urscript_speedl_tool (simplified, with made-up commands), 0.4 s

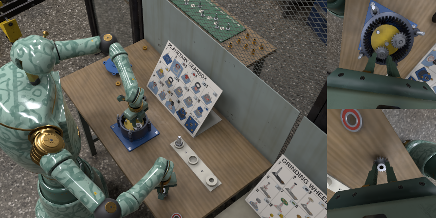R -6 1467 660, 0 100 0, -99 0 -15, 23. L -127 1394 976, 0 100 0, 70 0 71, 29. Base. Camera 1511, 0 80 60, 100 0 0

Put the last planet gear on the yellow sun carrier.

right: speedl(in_tool([-0.103, 0.035, -0.067, 0.01, 0.00, -0.38]), a=5)
right: rq_move(226)
left: speedl(in_tool([0.054, 0.029, -0.075, -0.01, 0.00, 0.00]), a=5)
left: rq_move(71)
set_base([0.000, 0.000, 0.000])
